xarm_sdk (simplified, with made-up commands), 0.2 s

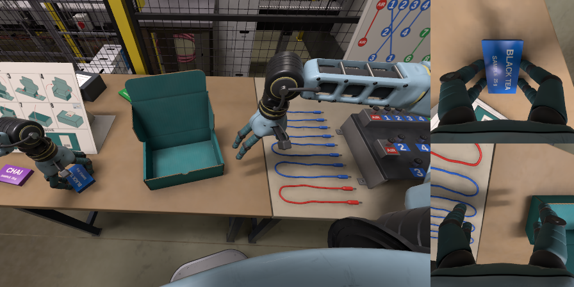R 375 -224 142, 0 0 -100, 5 100 0, 112, tips 19 -66 131, 19 67 131, -19 66 131, -19 -66 131. L 506 339 16, 0 0 -100, -55 83 0, 54, tips 19 35 131, 19 -35 131, -19 -35 131, -19 35 131. Base. Camera 124 -20 568, 56 -16 -81, -28 -96 0
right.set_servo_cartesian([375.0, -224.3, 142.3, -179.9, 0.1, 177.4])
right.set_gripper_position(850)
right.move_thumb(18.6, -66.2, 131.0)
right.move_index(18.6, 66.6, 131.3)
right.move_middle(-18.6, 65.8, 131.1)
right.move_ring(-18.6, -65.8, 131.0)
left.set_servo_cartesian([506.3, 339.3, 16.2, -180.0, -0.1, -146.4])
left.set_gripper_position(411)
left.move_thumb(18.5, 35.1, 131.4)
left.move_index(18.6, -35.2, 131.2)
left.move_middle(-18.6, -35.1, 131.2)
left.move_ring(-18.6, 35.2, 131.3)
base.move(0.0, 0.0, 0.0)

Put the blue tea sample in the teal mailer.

right.set_servo_cartesian([375.0, -224.2, 142.4, -179.9, 0.1, 177.4])
right.move_thumb(18.6, -66.1, 131.1)
right.move_index(18.6, 66.5, 131.4)
right.move_middle(-18.6, 66.2, 131.1)
right.move_ring(-18.6, -66.5, 130.9)
left.set_servo_cartesian([506.3, 339.3, 16.4, -180.0, 0.0, -146.4])
left.set_gripper_position(271)
left.move_thumb(18.5, 26.2, 129.6)
left.move_index(18.6, -20.5, 128.3)
left.move_middle(-18.6, -20.4, 128.3)
left.move_ring(-18.6, 21.4, 128.5)
base.move(0.0, -0.1, 0.0)
